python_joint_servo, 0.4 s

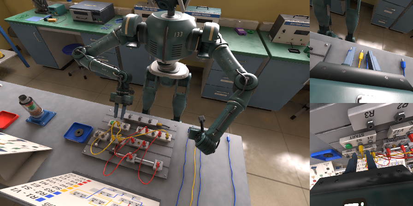R joints 67 48 -88 126 29 -80 83, 466 -159 92, 64 0 -76, 0 100 0, 26. L joints 81 34 -109 64 120 -107 30, 401 259 51, -76 -5 -65, -5 100 -2, 36. Torso joints 386. Base. Camera 860 141 710, -65 -17 -74, -27 96 1
right.servo_j([1.172, 0.845, -1.543, 2.205, 0.500, -1.397, 1.455])
right.gripper.move(0.026)
left.servo_j([1.412, 0.596, -1.910, 1.110, 2.098, -1.871, 0.527])
left.gripper.move(0.036)
torso.move(0.386)
base.move(0.000, 0.000, 0.000)

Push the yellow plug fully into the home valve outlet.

right.servo_j([1.321, 0.826, -1.442, 2.182, 0.851, -1.493, 1.350])
left.servo_j([1.410, 0.593, -1.910, 1.106, 2.097, -1.870, 0.525])
torso.move(0.387)
